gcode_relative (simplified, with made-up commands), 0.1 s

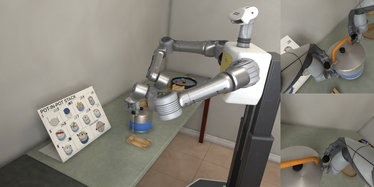R 540 -169 142, 12 5 -99, 38 -92 0, 35, tips 14 23 134, 26 76 135, 7 73 135, -11 43 69. L 618 -8 142, -10 -10 -99, -68 73 0, 31, tips 15 -27 134, 25 -73 134, 6 -76 135, -11 -43 70. Base. Camera 440 1290 822, 10 -92 -39, -99 -13 4

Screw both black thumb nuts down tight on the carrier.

T1 G91 G1 X0.0 Y0.0 Z0.0 A0.0 B0.0 C0.0 S31.8
T2 G91 G1 X0.8 Y0.0 Z-0.5 A-0.1 B0.0 C-0.2 S32.4
T2 M100 (index) 0.2 -1.4 0.2
